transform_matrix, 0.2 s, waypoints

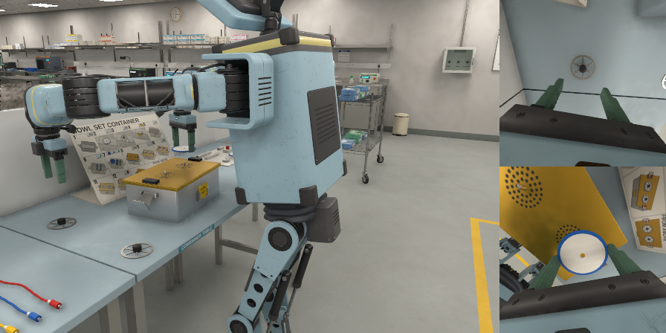R 381 -9 190, 0 0 -100, 95 -30 0, 89. L 559 392 157, 0 -2 -100, -99 13 0, 70. Base. Camera -481 1047 510, 46 -84 -28, -88 -48 1
right matrix: 0.305 0.952 0.002 0.381 0.952 -0.305 -0.003 -0.009 -0.002 0.003 -1.000 0.190; gripper: 0.089
left matrix: -0.131 -0.991 -0.001 0.559 -0.991 0.131 -0.017 0.392 0.017 -0.002 -1.000 0.157; gripper: 0.070
base: 0.000 0.000 0.000

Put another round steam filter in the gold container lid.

right matrix: 0.321 0.947 0.004 0.368 0.947 -0.321 0.006 0.043 0.007 0.002 -1.000 0.192; gripper: 0.085
left matrix: -0.131 -0.991 0.000 0.559 -0.991 0.131 -0.018 0.392 0.017 -0.003 -1.000 0.158; gripper: 0.071
